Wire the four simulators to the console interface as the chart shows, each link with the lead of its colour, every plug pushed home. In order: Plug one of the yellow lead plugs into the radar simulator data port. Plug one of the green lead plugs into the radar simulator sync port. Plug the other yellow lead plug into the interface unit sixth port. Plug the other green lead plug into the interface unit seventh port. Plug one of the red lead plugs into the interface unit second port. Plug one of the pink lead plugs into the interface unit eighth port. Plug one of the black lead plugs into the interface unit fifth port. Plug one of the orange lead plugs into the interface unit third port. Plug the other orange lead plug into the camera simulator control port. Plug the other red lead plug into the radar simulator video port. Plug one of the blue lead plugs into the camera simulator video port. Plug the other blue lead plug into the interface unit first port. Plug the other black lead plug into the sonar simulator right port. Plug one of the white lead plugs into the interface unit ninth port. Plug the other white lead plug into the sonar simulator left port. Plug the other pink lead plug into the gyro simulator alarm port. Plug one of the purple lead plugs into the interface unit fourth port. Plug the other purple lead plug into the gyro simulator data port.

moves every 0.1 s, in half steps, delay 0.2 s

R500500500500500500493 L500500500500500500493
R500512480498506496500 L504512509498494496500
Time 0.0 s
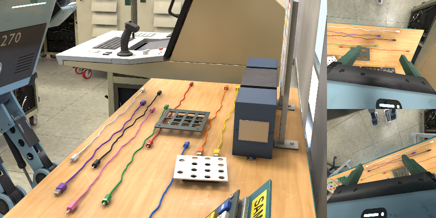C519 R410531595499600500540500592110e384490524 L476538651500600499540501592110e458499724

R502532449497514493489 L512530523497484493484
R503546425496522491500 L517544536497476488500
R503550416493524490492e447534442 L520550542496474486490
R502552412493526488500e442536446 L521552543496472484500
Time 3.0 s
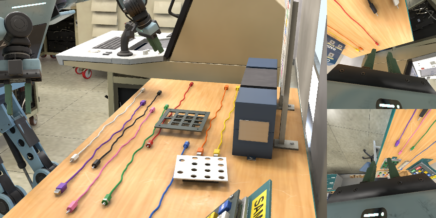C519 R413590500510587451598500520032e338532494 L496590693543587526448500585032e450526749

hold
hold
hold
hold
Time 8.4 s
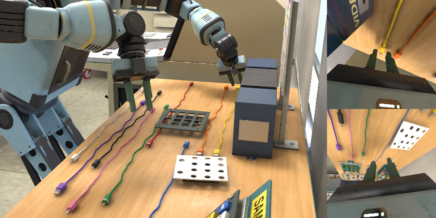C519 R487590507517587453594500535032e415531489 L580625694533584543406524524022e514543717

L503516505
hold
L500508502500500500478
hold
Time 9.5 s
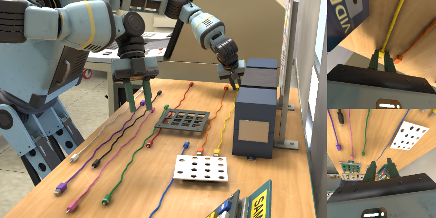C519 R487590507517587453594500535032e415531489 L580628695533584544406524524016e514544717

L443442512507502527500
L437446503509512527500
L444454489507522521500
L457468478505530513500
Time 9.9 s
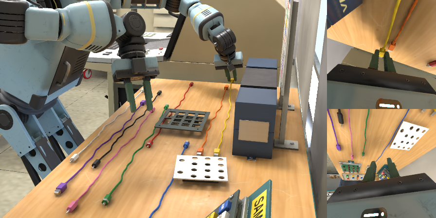C519 R487590507518587453594500535032e415532489 L569616696521586546405508529015e513535723

L470478470501534506500
L477484467500536500500
L479486466500536498500
L481488466498536499500
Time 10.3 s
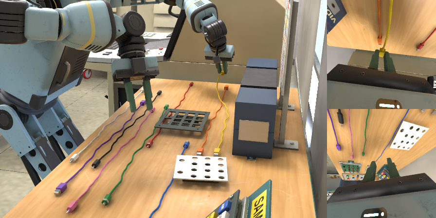C519 R487590507518587453594500535032e415532489 L562610691526587543413502549015e511531727

L481488466497536497500
L481488466497536497500
L481490466498536499500
L481490466498536499500
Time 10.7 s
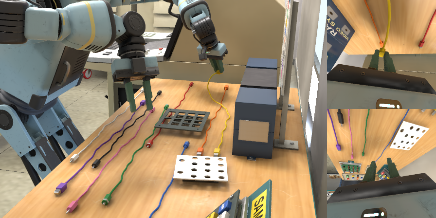C519 R487590507517587453594500535032e415532489 L558608684539586532430505571015e509529730

L481488466498536499500
L481488466496534499500e494486508
L483490465496534499500
L485492465498536499500
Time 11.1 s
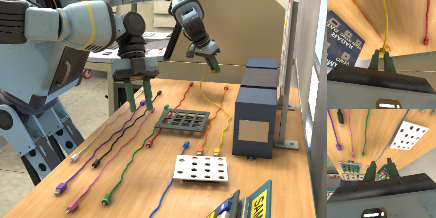C519 R487590507518587453594500535032e415532489 L553605675548586517455508589015e508527733

L487494464496536499500
L487498464496536499500
L490500461494536500500
L494506458494536500500
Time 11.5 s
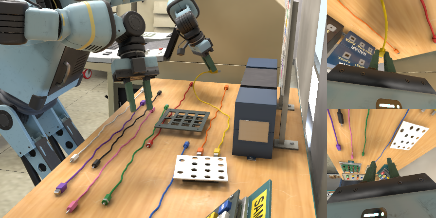C519 R487590507518587453594500535032e415532489 L550604668551586503477510597015e506526735

L500512457492536500500
L509524454490534500500
L519536452490534500500
L531544451490530502500e517518471
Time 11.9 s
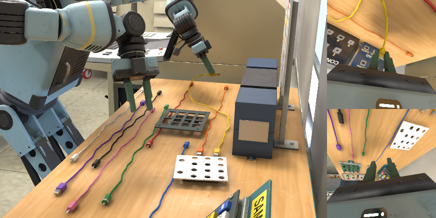C519 R487590507518587453594500535032e415532489 L550606658549585482507516598015e507529735

L541548459492522502500e520518464
L544546470496514501500
L543542481498506500500
L542534487
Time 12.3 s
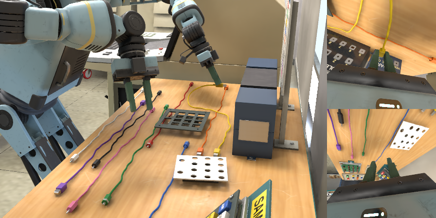C519 R487590507517587453594500535032e415532489 L557615649544585470524521595015e511533728

L535528491
L521516495
hold
hold
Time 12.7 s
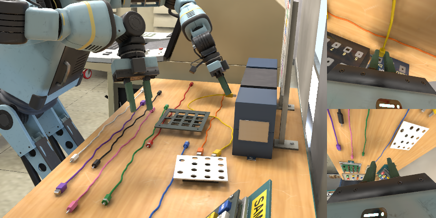C519 R487590507517587453594500535032e415532489 L565622646543585469525522594015e513537722

hold
L506500499508500498500
L512500497515500494500
L513498495517500494500
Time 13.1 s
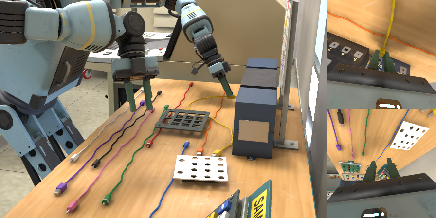C519 R487590507518587453594500535032e415532489 L566622647544585470525521595015e513536721

L513498495517500496500
L517498496512500497500
L519500495
L517502496
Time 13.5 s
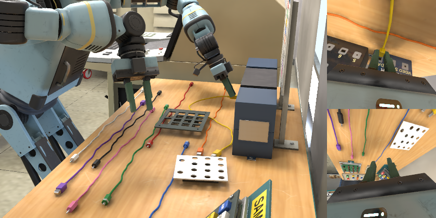C519 R487590507517587453594500535032e415532489 L569622645547586480526508596015e515535715

L514500497
L510500498
L512500497
hold
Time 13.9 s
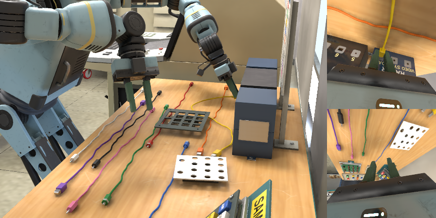C519 R487590507518587453594500535032e415532489 L572622645547586481526508596015e516536713

hold
hold
L512500497
L519500495e503496487
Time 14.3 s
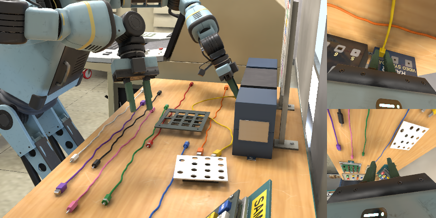C519 R487590507518587453594500535032e415532489 L573622645547586481526507596015e516536713

L525500494
L527502493
L521500495
L519500495
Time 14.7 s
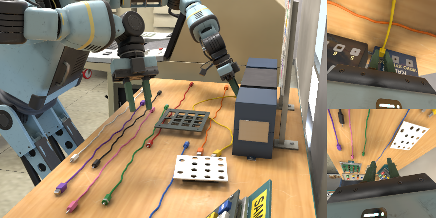C519 R487590507518587453594500535032e415532489 L574622644546587481525507596015e516535710

L510500498
L498500500
L496500501
hold
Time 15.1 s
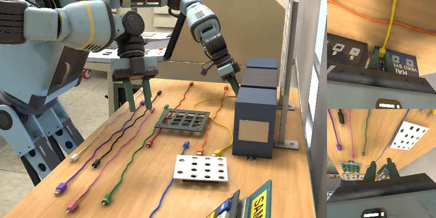C519 R487590507518587453594500535032e415532489 L574622644546587481525507596015e516535711

hold
L498500500500502500511
hold
hold
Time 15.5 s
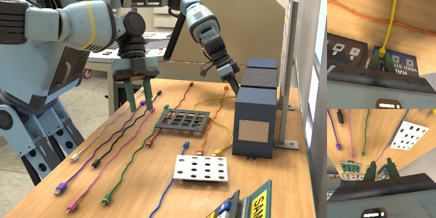C519 R487590507517587453594500535032e415532489 L574622644547586481526507596022e516535711

L500500500
L492490502
L479470505
L462448512502498500503
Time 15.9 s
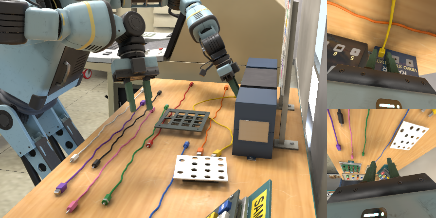C519 R487590507517587453594500535032e415532489 L574622644547586480526507596026e516535712

L444432516506498499500
L433430513508494498506
L425436506510484500500e490450509
L428454500508474500500e498460484
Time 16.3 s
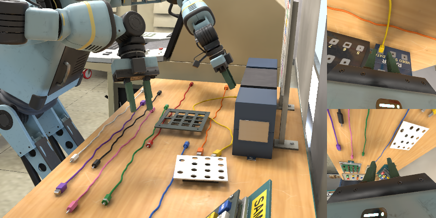C519 R487590507518587453594500535032e415532489 L562608647549586484524504597032e513526720

L438474491504466501500e506476466
L445492487502464501500
L452496483502462500500
L456500482500462500500
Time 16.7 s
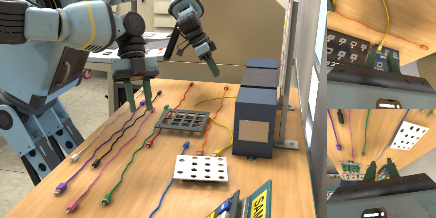C519 R487590507517587453594500535032e415532489 L548601646550586499501500600032e514520714

L456500482500462500500
L456500482500464502500
L456502482500464502500
L456502482500462500500
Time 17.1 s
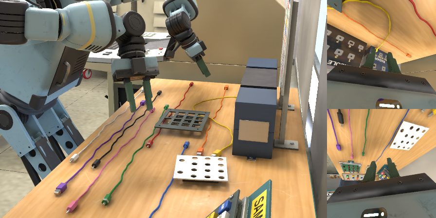C519 R487590507517587453594500535032e415532489 L538601642548587513473500596032e516521703

L456502482500462500500
L456504482500464500500
L456504482500464500500e500504452
L457504484500462500500
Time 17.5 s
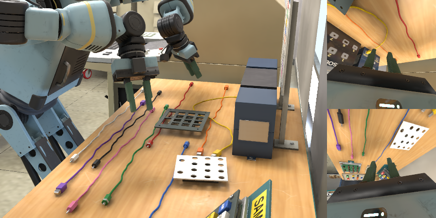C519 R487590507517587453594500535032e415532489 L530601639543586525450500586032e517523692

L459506484500462500500
L456508482500464502500
L456508482500464500500
L457510484500464500500
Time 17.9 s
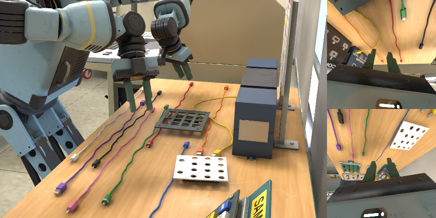C519 R487590507517587453594500535032e415532489 L520602635535586536427500569032e517526682

L457512484500464500500
L457514484500462500500
L459518484500462500500
L462532489500466502500
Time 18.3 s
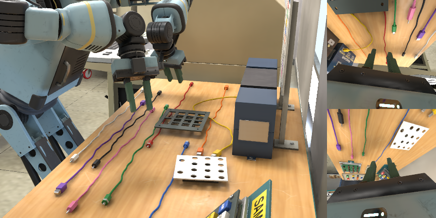C519 R487590507517587453594500535032e415532489 L511605631523586545411500546032e516530674

L469554500499472502500
L481564507498482500500
L495558512500492500500
L500540510
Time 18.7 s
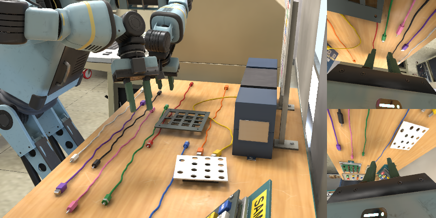C519 R487590507517587453594500535032e415532489 L503614630511587549403500523032e515539671

L501518504
L500504500
hold
hold
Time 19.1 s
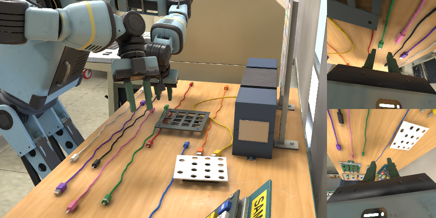C519 R487590507518587453594500535032e415532489 L503621631510586549402500521032e515542671

L503518503500500500497
L508534506500500500496
L508540506
L508536506
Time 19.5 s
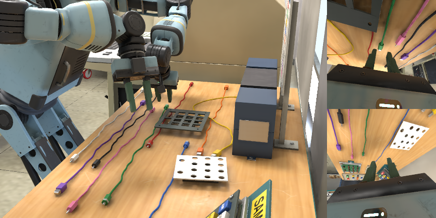C519 R487590507517587453594500535032e415532489 L504626632510586549402500521028e515544671

L503520503
L502506501
L500500500
L500500500500500498472
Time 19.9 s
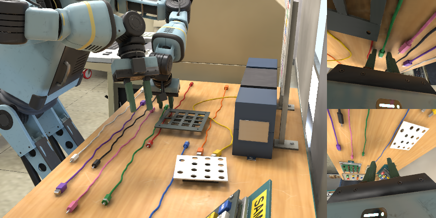C519 R487590507518587453594500535032e415532489 L505629633510586549402500521028e515547672

hold
hold
hold
hold
hold
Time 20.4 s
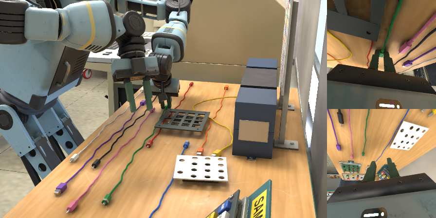C519 R487590507517587453594500535032e415532489 L505629633511587549402501521014e515547672

L496476501500502500500e502478501
L492448502
L491422504500506500500
L493410506500510502500
L507410504500520502500
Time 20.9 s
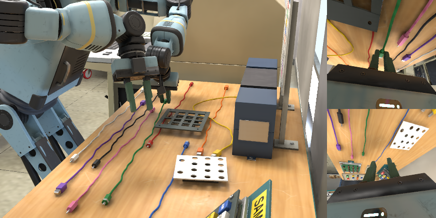C519 R487590507517587453594500535032e415532489 L503619633513587548403501524014e516540673

L521420503502528500500
L532438502502532500500
L537456501502536500500
L539466500500536500500
